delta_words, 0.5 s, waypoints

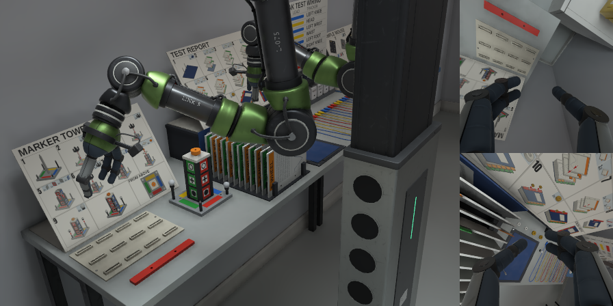R 48 479 1487, -7 78 63, 0 -63 78, 28, tips 0 -23 145, 12 22 146, -12 22 147. L -311 454 853, -29 95 11, -34 0 -94, 50, tips 0 34 145, 12 -33 147, -12 -32 146. Base. Camera 715, -3 43 90, 100 6 0

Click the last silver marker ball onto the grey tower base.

R right 144 down 77 away 137 tipnear 5 ccw 20 tipright 22 close 1m500500500 L right 0 tipaway 0 open 1t500500500i500500500m500500500 B500500500
